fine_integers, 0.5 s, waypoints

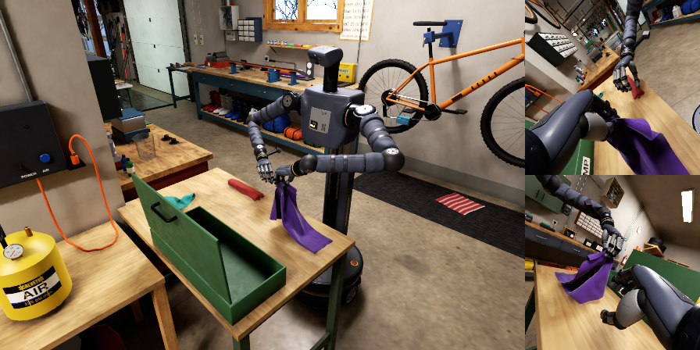R 392 -74 152, 25 62 -74, 54 54 64, 46, tips 15 17 124, 21 77 125, 4 78 125, -13 77 122, -27 80 110. L 463 84 219, 0 -26 -96, 0 96 -26, 0, tips 15 -47 122, 22 -56 126, 4 -53 125, -13 -49 122, -28 -51 109. Base. Camera 1371 953 926, -59 -66 -46, -74 68 -2
39174,-7375,15158,9814,27316,11171,4585,1459,1670,12421,2129,7740,12546,409,7770,12550,-1292,7749,12153,-2699,7980,10952,46347,8392,21859,-12,-31102,4164,0,1512,-4746,12150,2225,-5637,12595,357,-5286,12470,-1255,-4895,12192,-2774,-5072,10915,0,0,0

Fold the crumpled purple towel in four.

39187,-7657,15158,9815,27315,11169,4617,1485,1798,12423,2123,7686,12547,413,7702,12545,-1290,7767,12155,-2708,7872,10948,46223,7962,21659,-27,-31192,3987,0,1868,-6891,11028,1972,-3853,11853,499,-4684,12124,-1255,-4980,12192,-2770,-5158,10914,2,0,-1
